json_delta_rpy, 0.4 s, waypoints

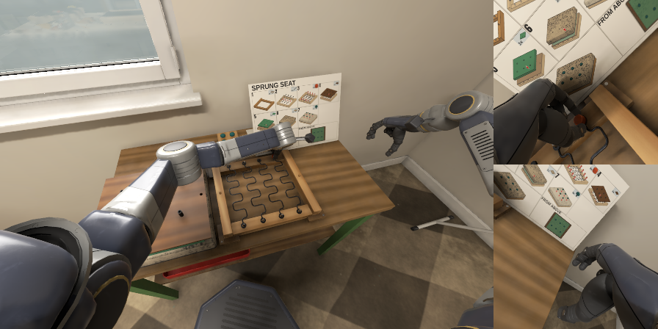R 654 -354 171, 0 0 -100, 90 43 0, 72, tips 15 3 125, 23 90 126, 6 91 126, -10 40 66, -21 39 60. L 652 2 43, 0 0 -100, -97 -24 0, 5, tips 14 -33 124, 16 -61 125, 7 -44 72, -10 -40 64, -21 -39 58. Base. Head 11 50. Camera 110 14 610, 63 13 -77, 19 -98 0

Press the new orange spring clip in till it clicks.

{"right": {"position": {"x": 0.1, "y": -0.1, "z": -0.1}, "rotation": {"roll": 0.0, "pitch": 0.1, "yaw": 0.0}, "grip": 0.76, "thumb": {"thumb_x": 0.1, "thumb_y": -0.3, "thumb_z": 0.0}, "index": {"index_x": 0.0, "index_y": -0.4, "index_z": 0.0}, "middle": {"middle_x": 0.0, "middle_y": 0.2, "middle_z": 0.0}, "ring": {"ring_x": -0.1, "ring_y": 0.1, "ring_z": -0.6}, "little": {"little_x": 0.4, "little_y": 0.1, "little_z": 0.0}}, "left": {"position": {"x": 0.0, "y": -0.2, "z": 2.1}, "rotation": {"roll": 0.0, "pitch": 0.0, "yaw": 0.2}, "grip": 0.00, "thumb": {"thumb_x": 2.0, "thumb_y": -6.2, "thumb_z": -1.0}, "index": {"index_x": 0.3, "index_y": 5.2, "index_z": -0.9}, "middle": {"middle_x": 0.0, "middle_y": 0.0, "middle_z": -4.0}, "ring": {"ring_x": 0.1, "ring_y": 0.1, "ring_z": -4.6}, "little": {"little_x": 1.4, "little_y": 0.3, "little_z": -2.9}}}
